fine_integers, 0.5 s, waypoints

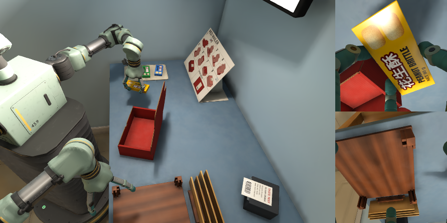R 500 -146 156, 18 8 -98, 16 98 11, 142, tips 0 -82 147, 71 41 147, -70 41 147. L 331 391 135, 0 0 -100, -7 100 0, 65, tips 0 48 147, 31 -18 146, -31 -19 146. Base. Camera 750 -346 870, -20 64 -74, 93 36 5
50008,-14595,15597,2563,29512,1474,14210,0,-8227,14653,7050,4062,14669,-7047,4079,14654,33073,39080,13524,-1121,31395,-9,6453,0,4806,14670,3144,-1827,14602,-3117,-1874,14582,0,0,0

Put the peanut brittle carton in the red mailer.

49983,-14611,15565,2567,29511,1487,14210,0,-8261,14683,7000,4045,14685,-6991,4037,14671,38031,30534,13572,8490,30197,-20,4962,0,3507,14522,2946,-1098,14493,-2914,-1000,14413,0,-9,-1
